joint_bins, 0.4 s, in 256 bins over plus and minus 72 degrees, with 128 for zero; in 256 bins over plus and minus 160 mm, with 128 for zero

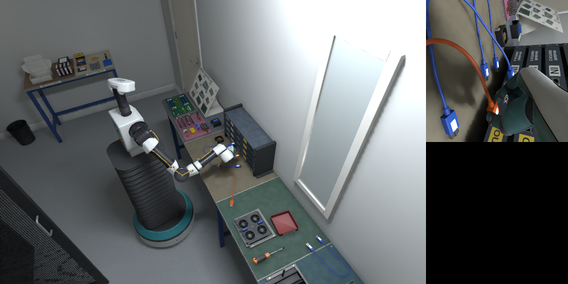R joints 20 39 87 73 -68 -98, 560 -388 75, 63 -10 -77, 16 99 0, 7, tips 14 31 124, 16 62 126, 7 45 63, -10 43 56, -22 42 51. Torso joints 403. Base. Camera -241 -1477 1564, 36 62 -70, 83 -55 -6

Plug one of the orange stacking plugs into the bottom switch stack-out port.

127 128 128 129 131 127 1 128 128 128 128 128 128 128 128 128 128 128 128 128 128 128 128 128 128 128
